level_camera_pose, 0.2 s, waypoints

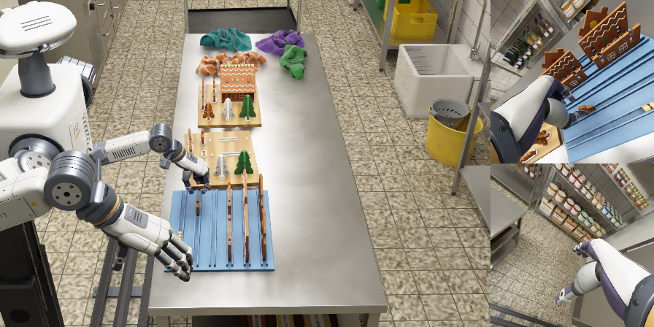R -154 760 746, 0 100 0, 100 0 1, 96, tips 15 -12 123, 21 106 124, 4 106 125, -13 107 122, -28 104 102. L -145 1236 1546, 0 100 0, -100 0 -2, 11, tips 15 -29 124, 15 -65 125, 7 -43 74, -10 -40 66, -22 -39 59. Base. Camera 2189, 0 59 81, 100 -1 0
R461690436500600500600500501096t500500500i500500500m500500500r500500500l500500500 L464809637500600500400500498011t500500500i500500500m500500500r500500500l500500500 B500500500

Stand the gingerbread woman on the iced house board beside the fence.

L464812637500600500400500497010i499499499
